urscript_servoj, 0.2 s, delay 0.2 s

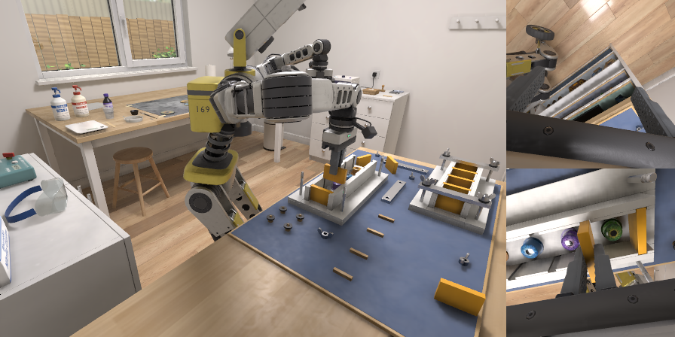R joints 117 59 -114 126 -79 82 97, 350 -223 107, 0 0 -100, -56 -83 0, 11. L joints 113 81 -89 119 105 -109 -44, 330 350 200, 0 0 -100, 100 9 0, 110. Torso joints 371. Base. Camera 207 -981 452, -11 90 -42, 99 13 1
servoj([2.0358, 1.0334, -1.9879, 2.1953, -1.3829, 1.4296, 1.6971]) # right
rq_move(230) # right
servoj([1.9764, 1.4078, -1.5599, 2.0762, 1.8382, -1.8971, -0.7659]) # left
rq_move(0) # left
set_torso([0.371])
set_base([0.000, 0.000, 0.0000])

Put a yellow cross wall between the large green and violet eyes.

servoj([1.9523, 1.0286, -2.0267, 2.2022, -1.4813, 1.3582, 1.7166]) # right
rq_move(255) # right
set_base([0.000, 0.000, 0.0001])
